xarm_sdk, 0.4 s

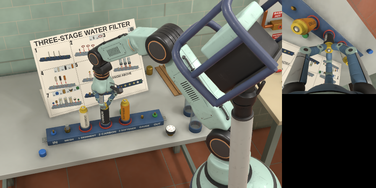R 507 -190 156, -1 0 -100, 75 66 0, 16, tips 0 -15 145, 13 8 146, -15 9 146. Base. Camera -3 930 1266, 22 -72 -65, -95 -30 1
arm.set_servo_cartesian([507.4, -189.8, 156.1, -179.7, -0.2, 131.0])
arm.set_gripper_position(96)
arm.move_thumb(0.0, -15.4, 145.5)
arm.move_index(13.1, 7.8, 146.1)
arm.move_middle(-15.1, 8.9, 145.9)
base.move(0.0, 0.0, 0.0)

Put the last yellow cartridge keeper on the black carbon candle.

arm.set_servo_cartesian([507.3, -189.8, 156.1, -179.7, -0.2, 130.5])
arm.set_gripper_position(123)
arm.move_thumb(0.0, -19.5, 145.5)
arm.move_index(16.2, 9.3, 146.2)
arm.move_middle(-17.7, 10.2, 146.1)
base.move(-0.1, 0.0, 0.0)
